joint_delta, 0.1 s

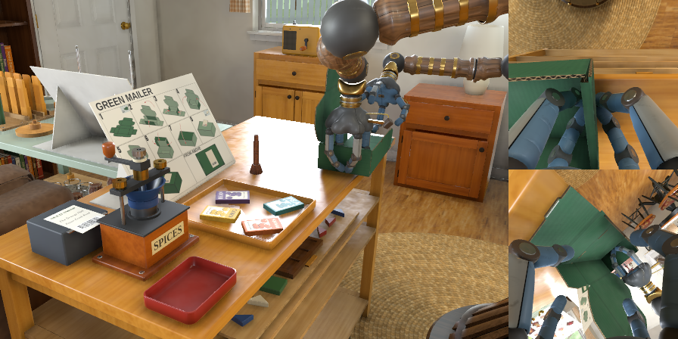R joints 76 49 -87 88 105 -83 -84, 610 -276 82, -3 84 -55, -2 55 84, 123, tips 0 -52 179, 83 0 177, 0 90 179, -81 -1 179. L joints 32 79 -112 106 72 -72 34, 584 61 25, -1 0 -100, -71 71 0, 11, tips 0 15 177, 16 -2 177, 1 -16 176, -14 2 176. Torso joints 351. Base. Camera 165 1340 537, 46 -81 -37, -87 -50 0

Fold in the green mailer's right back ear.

R500500500500500500500499t500500500i500500500m500500500r500500500 L499505494508501504491489t500489494i483505490m498516490r514496492 B500500500
